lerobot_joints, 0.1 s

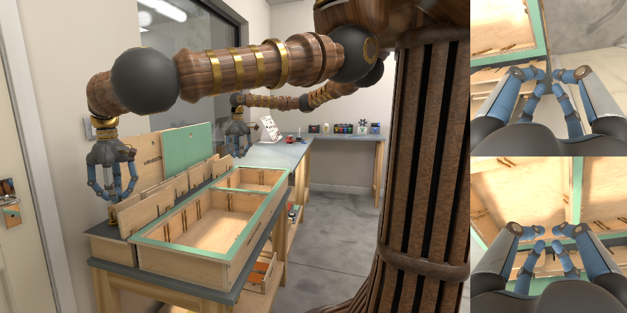R joints 50 74 -88 107 75 -96 11, 657 -228 171, 0 0 -100, 71 71 0, 27, tips 0 -24 179, 24 0 179, 0 23 178, -24 0 179. L joints 61 83 -93 89 83 -86 -17, 720 447 169, 0 0 -100, -71 71 0, 27, tips 0 24 178, 24 0 179, 0 -23 178, -23 0 178. Torso joints 399. Base. Camera -9 912 452, 50 -84 -22, -86 -51 -3
{"right_j1.pos": 50.4, "right_j2.pos": 73.9, "right_j3.pos": -88.3, "right_j4.pos": 107.2, "right_j5.pos": 74.9, "right_j6.pos": -96.1, "right_j7.pos": 10.7, "right_grip.pos": 14, "right_thumb_x.pos": 0.0, "right_thumb_y.pos": -24.0, "right_thumb_z.pos": 178.7, "right_index_x.pos": 23.6, "right_index_y.pos": -0.2, "right_index_z.pos": 179.2, "right_middle_x.pos": 0.0, "right_middle_y.pos": 22.9, "right_middle_z.pos": 178.5, "right_ring_x.pos": -23.6, "right_ring_y.pos": -0.2, "right_ring_z.pos": 178.9, "left_j1.pos": 60.6, "left_j2.pos": 82.8, "left_j3.pos": -93.4, "left_j4.pos": 88.7, "left_j5.pos": 82.9, "left_j6.pos": -86.4, "left_j7.pos": -16.5, "left_grip.pos": 14, "left_thumb_x.pos": 0.0, "left_thumb_y.pos": 23.7, "left_thumb_z.pos": 178.5, "left_index_x.pos": 23.7, "left_index_y.pos": 0.0, "left_index_z.pos": 178.8, "left_middle_x.pos": 0.0, "left_middle_y.pos": -23.1, "left_middle_z.pos": 178.4, "left_ring_x.pos": -23.4, "left_ring_y.pos": 0.0, "left_ring_z.pos": 178.3, "t1.pos": 398.8, "forward.pos": 0.0, "left.pos": 0.0, "turn_left.pos": 0.0}

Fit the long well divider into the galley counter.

{"right_j1.pos": 50.4, "right_j2.pos": 73.9, "right_j3.pos": -88.3, "right_j4.pos": 107.3, "right_j5.pos": 74.9, "right_j6.pos": -96.1, "right_j7.pos": 10.7, "right_grip.pos": 14, "right_thumb_x.pos": 0.0, "right_thumb_y.pos": -24.0, "right_thumb_z.pos": 178.6, "right_index_x.pos": 23.8, "right_index_y.pos": 0.0, "right_index_z.pos": 178.4, "right_middle_x.pos": 0.0, "right_middle_y.pos": 23.3, "right_middle_z.pos": 178.7, "right_ring_x.pos": -23.8, "right_ring_y.pos": 0.0, "right_ring_z.pos": 178.4, "left_j1.pos": 60.7, "left_j2.pos": 82.8, "left_j3.pos": -93.4, "left_j4.pos": 88.8, "left_j5.pos": 82.9, "left_j6.pos": -86.4, "left_j7.pos": -16.5, "left_grip.pos": 14, "left_thumb_x.pos": 0.0, "left_thumb_y.pos": 23.9, "left_thumb_z.pos": 178.5, "left_index_x.pos": 23.4, "left_index_y.pos": 0.0, "left_index_z.pos": 178.3, "left_middle_x.pos": 0.0, "left_middle_y.pos": -24.2, "left_middle_z.pos": 178.4, "left_ring_x.pos": -23.4, "left_ring_y.pos": 0.0, "left_ring_z.pos": 178.3, "t1.pos": 398.9, "forward.pos": 21.3, "left.pos": -58.5, "turn_left.pos": 2.0}
